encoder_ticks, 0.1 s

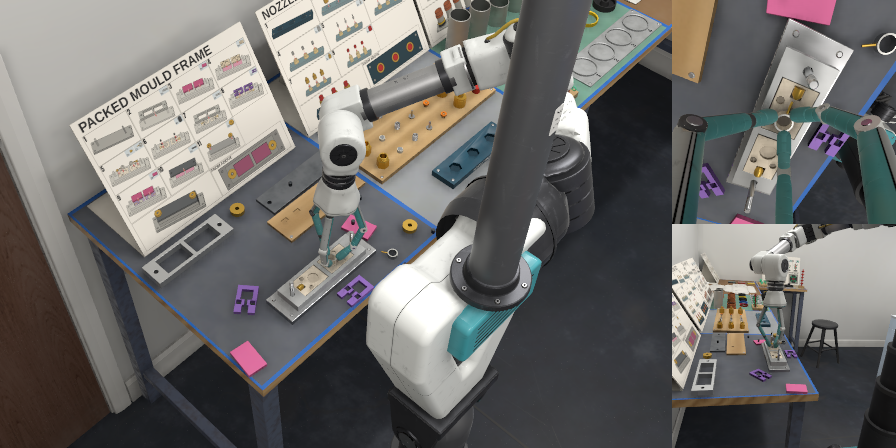R joints 71 58 -100 104 -103 64 55, 413 -215 843, -2 10 -99, -99 12 3, 16, tips 0 -14 199, 13 6 200, -13 7 199. Torso joints 469. Base. Camera -283 517 2182, 43 -46 -78, -72 -69 1
2850,2711,912,3232,877,2772,2676,16,0,-14,199,13,6,200,-13,7,199,469,0,0,2048

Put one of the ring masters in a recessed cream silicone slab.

2848,2710,911,3229,876,2770,2675,1,0,-9,197,5,2,197,-6,4,197,469,0,0,2048
